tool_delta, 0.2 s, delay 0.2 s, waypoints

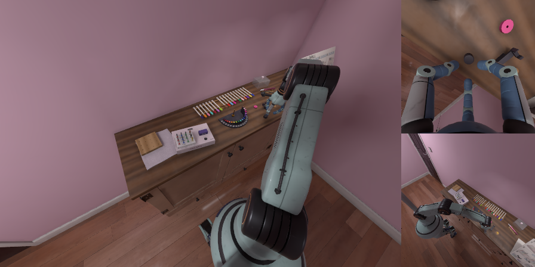R 446 584 646, -2 100 8, 73 -4 68, 41, tips 0 -28 147, 25 14 147, -24 14 146. Base. Head -31 52. Camera 645, 0 78 62, 100 0 0

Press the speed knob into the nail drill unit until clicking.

R502499510499500500499i500500500m500500499 B500500500 E504501
